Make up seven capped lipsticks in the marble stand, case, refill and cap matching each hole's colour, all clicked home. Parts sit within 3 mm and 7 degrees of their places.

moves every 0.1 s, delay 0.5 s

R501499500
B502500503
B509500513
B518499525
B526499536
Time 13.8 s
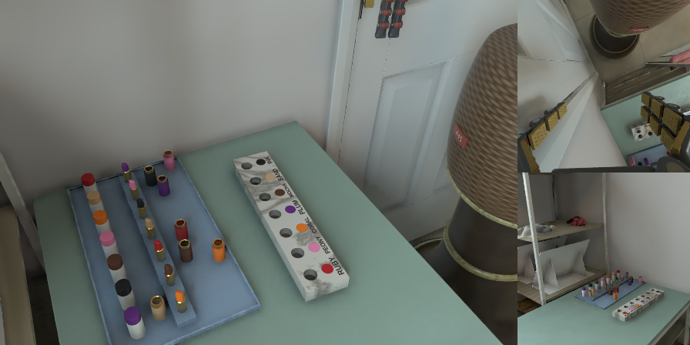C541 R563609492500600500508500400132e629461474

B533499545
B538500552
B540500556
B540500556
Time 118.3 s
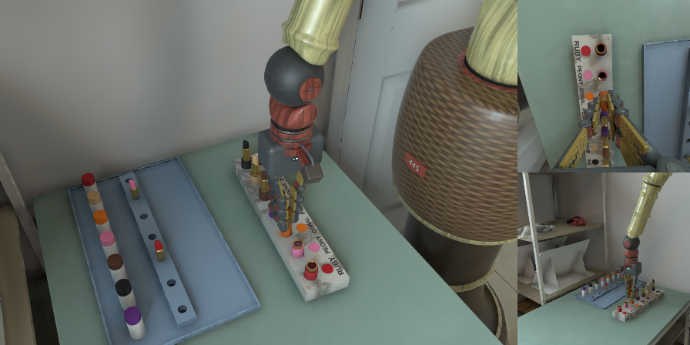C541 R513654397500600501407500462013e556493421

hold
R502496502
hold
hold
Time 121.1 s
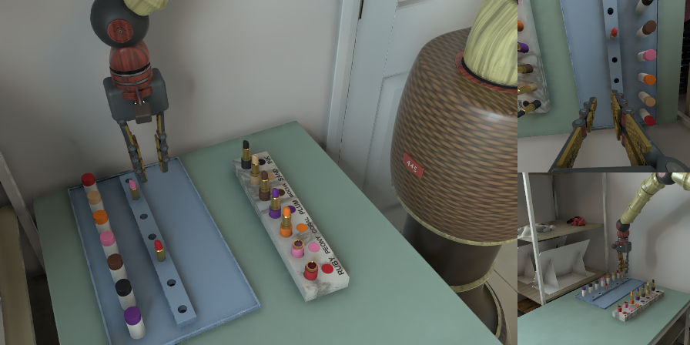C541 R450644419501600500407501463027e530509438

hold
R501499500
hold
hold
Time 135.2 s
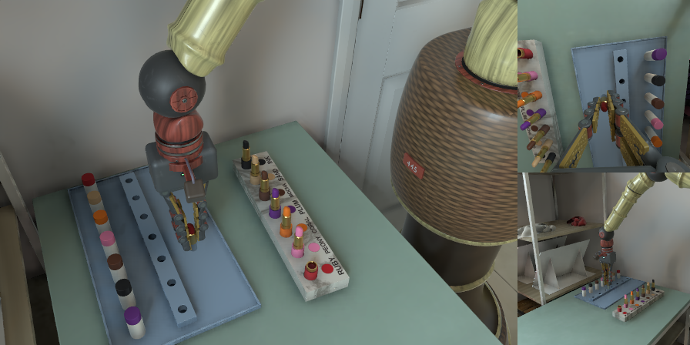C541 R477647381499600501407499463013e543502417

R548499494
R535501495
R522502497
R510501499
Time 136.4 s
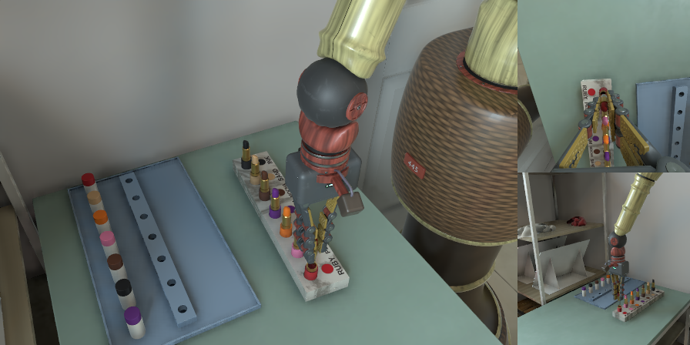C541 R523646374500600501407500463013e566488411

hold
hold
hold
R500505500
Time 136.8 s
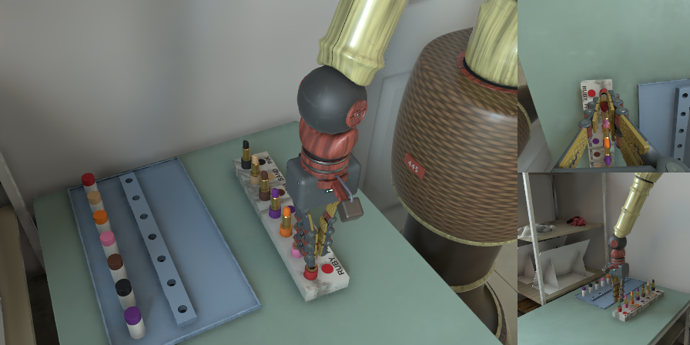C541 R523648374500600501407500463013e565490410

R500510500
R500511501
R500508501499500500500
R500507501
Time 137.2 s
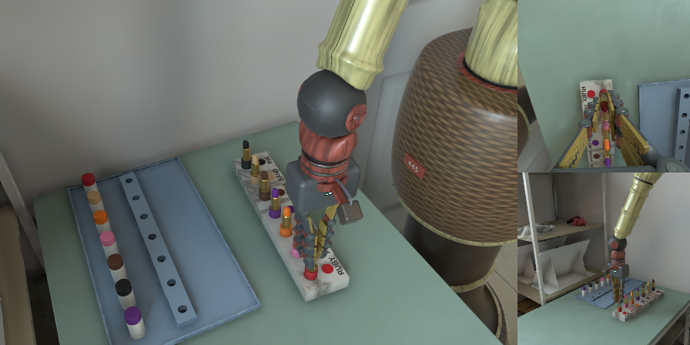C541 R523649374500600501407500463013e564491410

R501510501
R501511501
hold
hold
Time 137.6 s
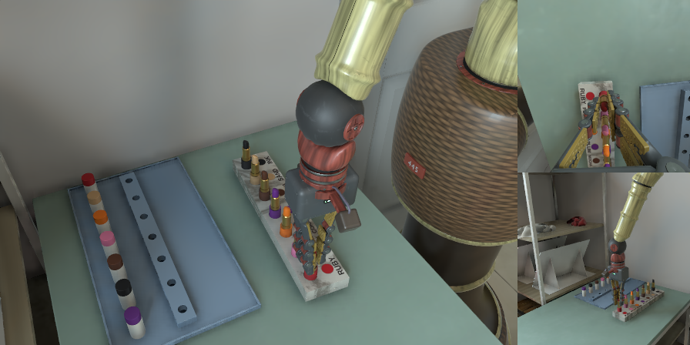C541 R523653374500600501407500463013e563493408

R501504502500500500514
R501499502
Re497496497
hold
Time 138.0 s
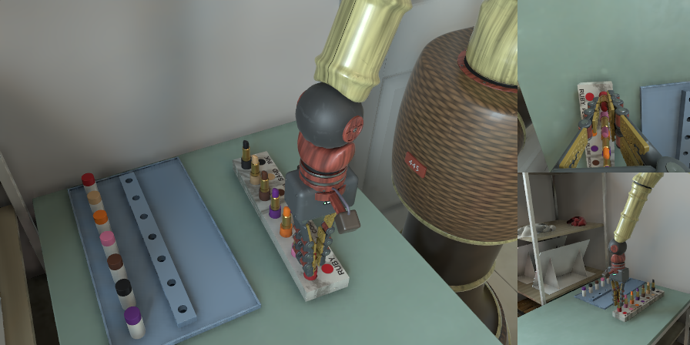C541 R523654374500600500407500463013e562494408

R501498502
hold
R502497502
hold
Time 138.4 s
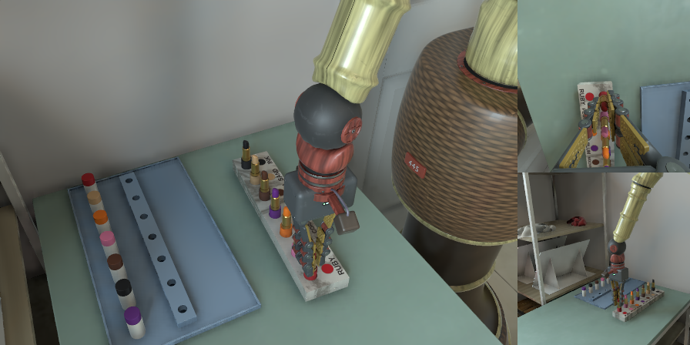C541 R523653374501600501407501463013e562494408

hold
hold
R500487501
R500475501
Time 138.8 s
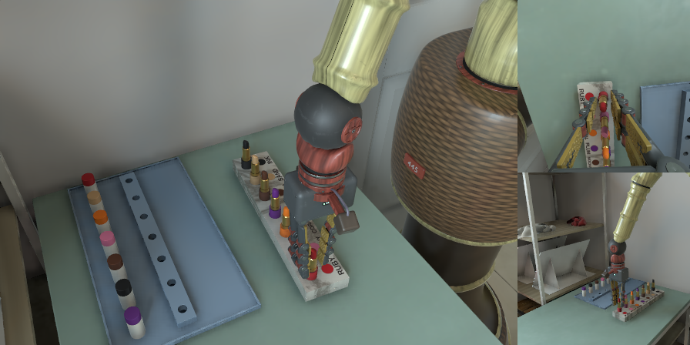C541 R523654374500600501407501463027e562493408

R500465501
R500465502500500500507
R491473500
R482485498
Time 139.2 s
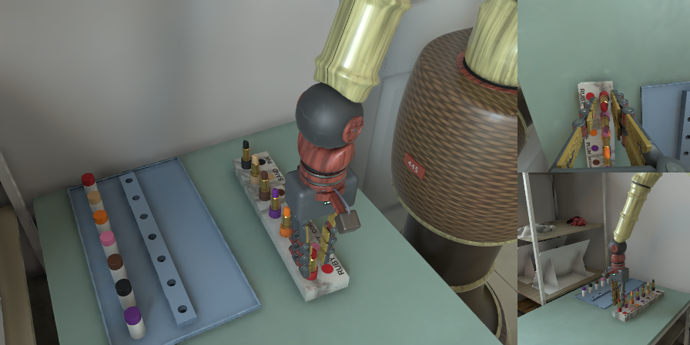C541 R523653374500600501407501463027e562493408

R466495496
R453498495
R446501495
R445501494
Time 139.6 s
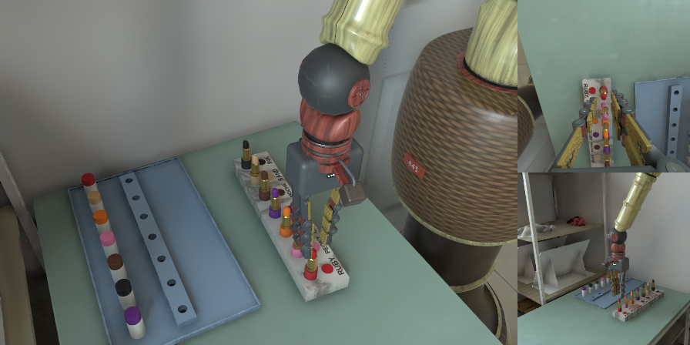C541 R523640374500600500407500463027e568485413

R446502494
R446503494
R445505494
R445506493
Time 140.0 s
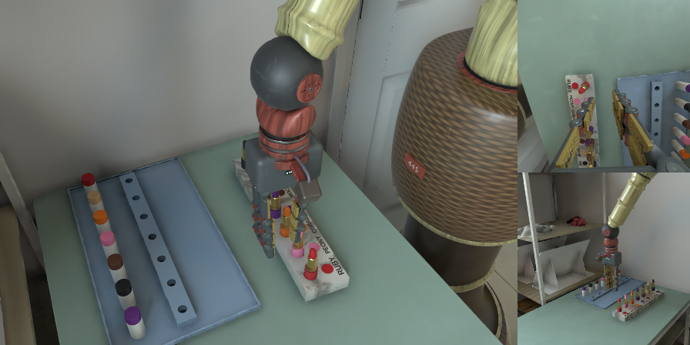C541 R507638372501600501407501463034e562488413

R445508494
R446510494
R450512495
R457513495
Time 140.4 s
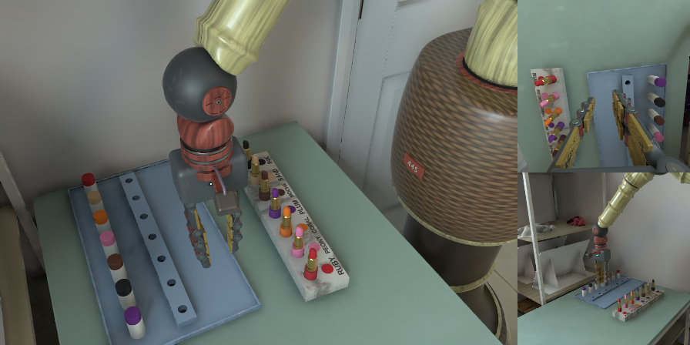C541 R483640369501600501407501463034e549498411

R471514497
R484512499
R494506500
hold
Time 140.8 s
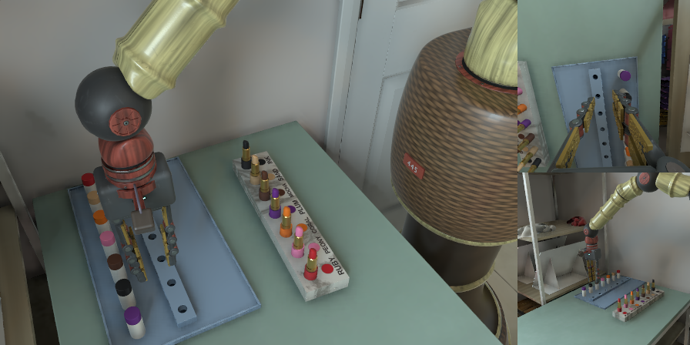C541 R459644365501600501407501463034e536514409

hold
hold
R501510501
R502521502500500500465
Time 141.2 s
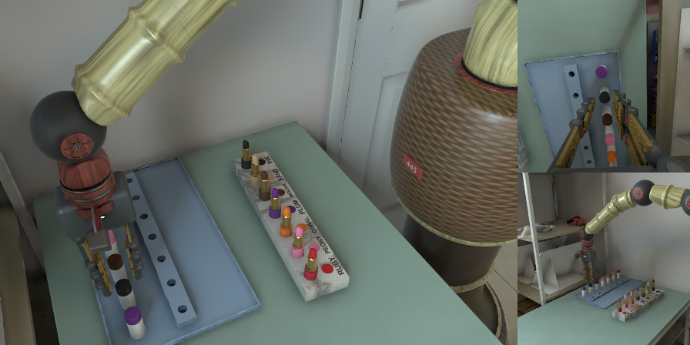C541 R448650364501600501407501463034e528528408

R502525502
R500518501
R501509501
hold
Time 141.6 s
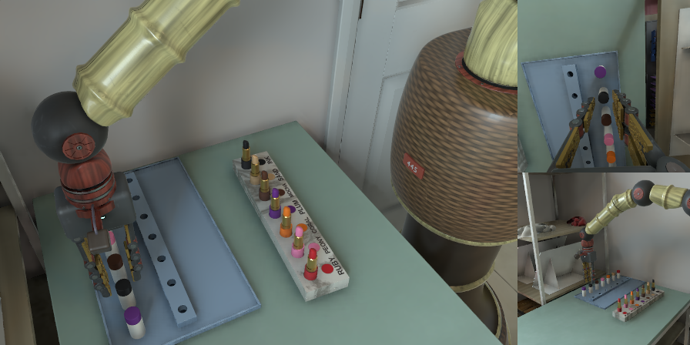C541 R448650363500600500407500463034e528528408

R501497501
hold
hold
R501487502
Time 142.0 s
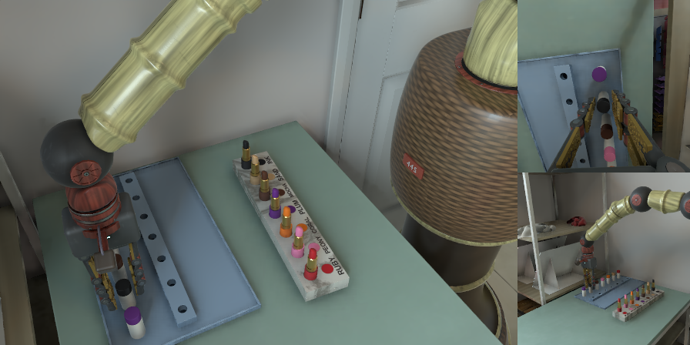C541 R448660364501600501407501463029e526535407

R502476505
R509466516
R518466529
R523468539
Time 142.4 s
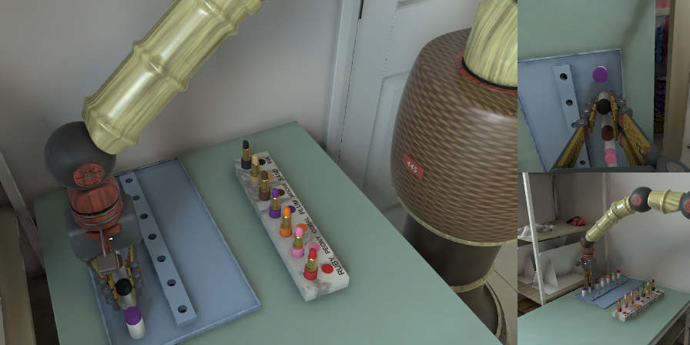C541 R448661363500600501407500463021e526535407

R526474545
R528481548
R528485548
R529487548
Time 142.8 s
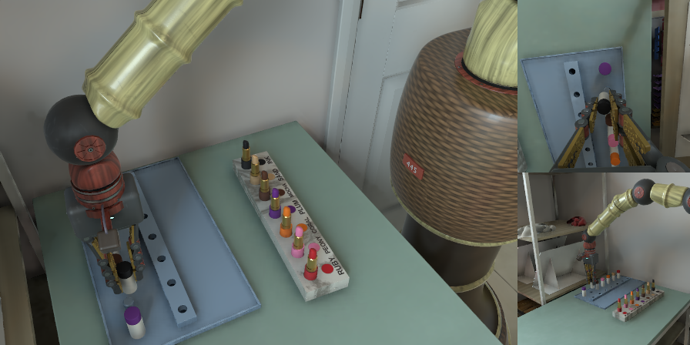C541 R450651368500600500407500463021e529527409

R529488549
R530489550
R530490550
R530491550
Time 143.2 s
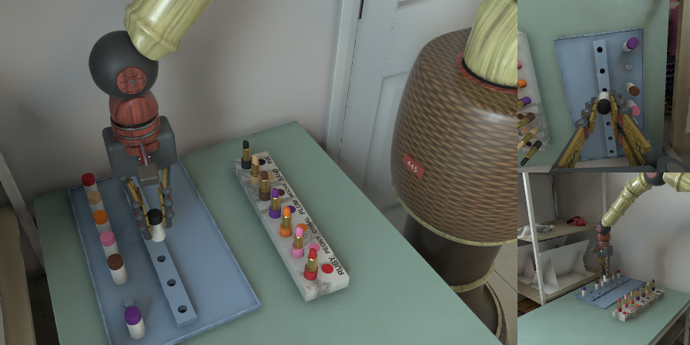C541 R461641386499600500407499463021e536508419

R529492549
R529494549
R529496549
R528498546
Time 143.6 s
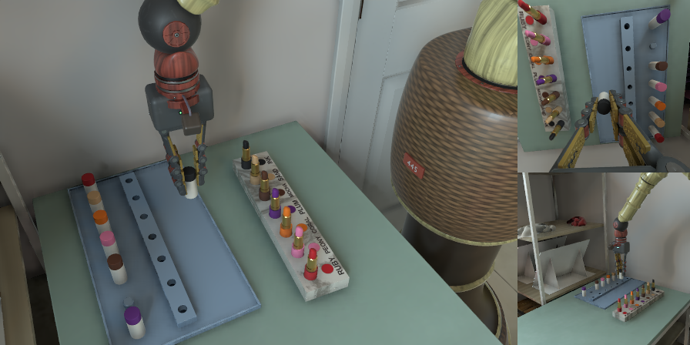C541 R473637407499600500407499463021e544495430

R525500541
R519503530
R511504519
R506503509
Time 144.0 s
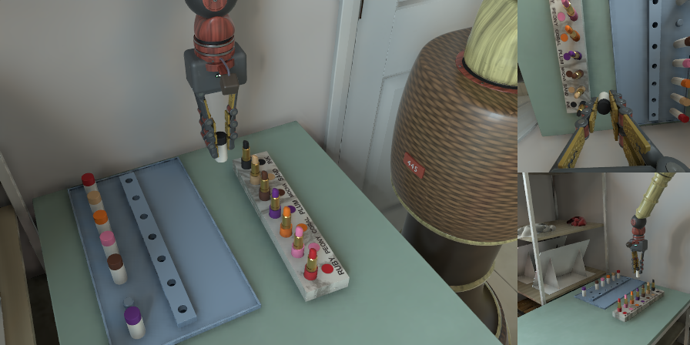C541 R485634428500600500407500463021e551486441

hold
R501499500
hold
hold
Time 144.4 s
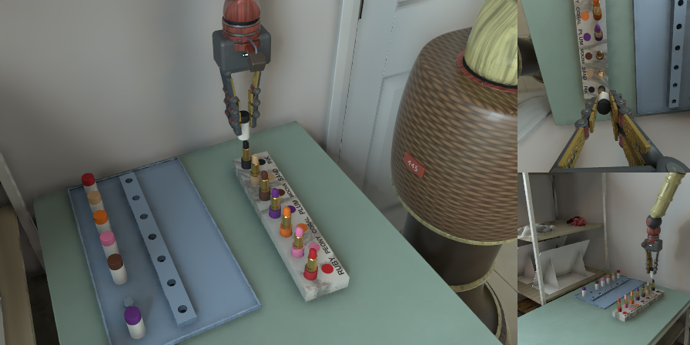C541 R494635443500600500407500463021e557482450

hold
R501498500
hold
hold
R501503499
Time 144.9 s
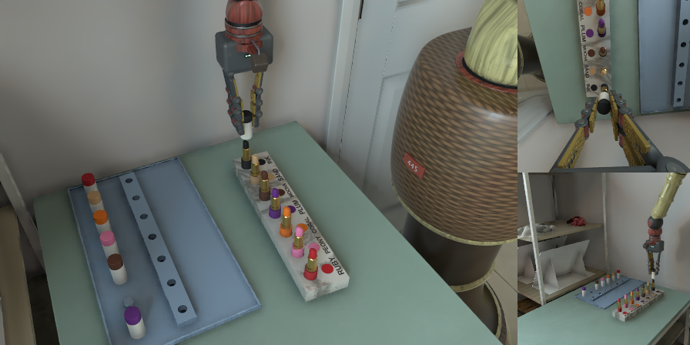C541 R495636445500600501407500463021e556483451

R500509498
R499515499
R500518500
R501518500
R502516500
R502512500
R501507500
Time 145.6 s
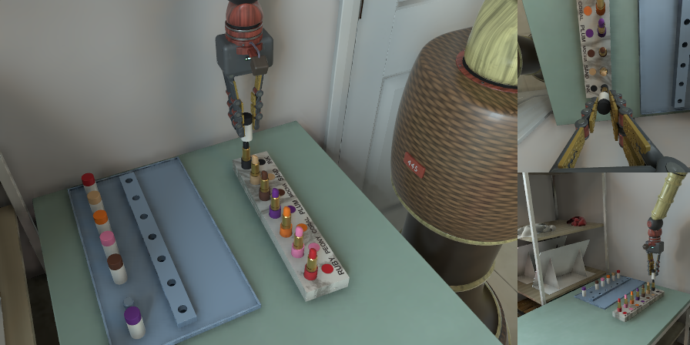C541 R495638444500600501407501463021e555484451

R501505500
R501504500
R501502500
hold
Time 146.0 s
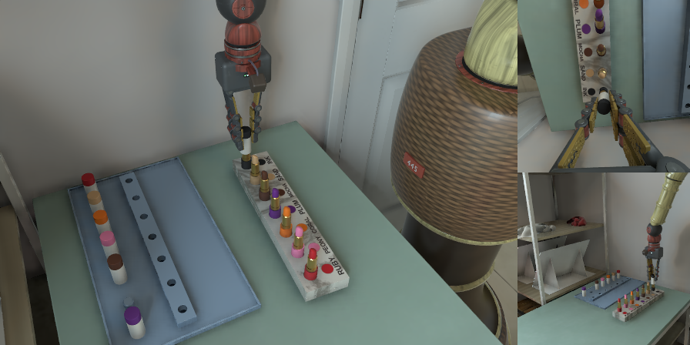C541 R495646444501600501407501463021e550489450

hold
hold
R501502500
R501505500
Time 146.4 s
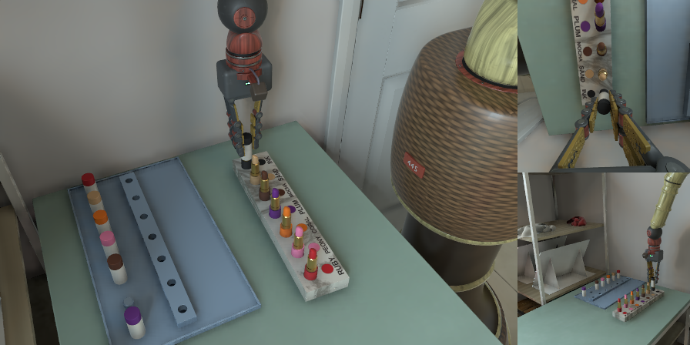C541 R495650444500600501407500463021e548491450

R501507500
R502509500
R502510500
hold
hold
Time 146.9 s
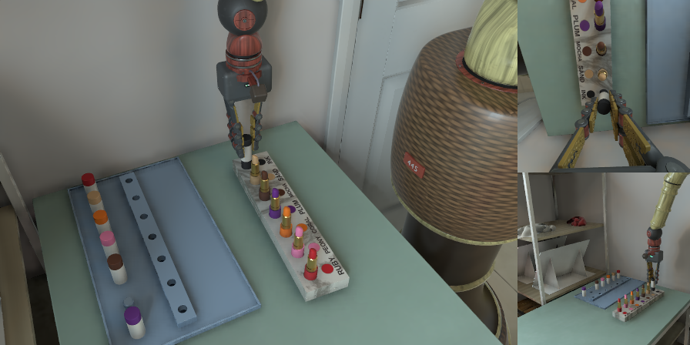C541 R494650444500600501407500463021e548491450

hold
R503504501499500500513
R503500501
R503499501
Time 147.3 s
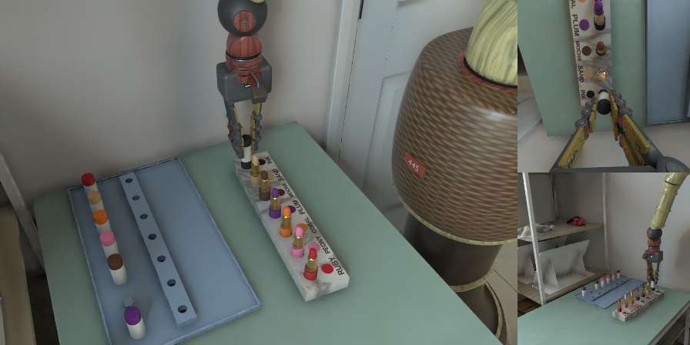C541 R494651444500600501407500463021e547492450

hold
hold
R502498500
hold
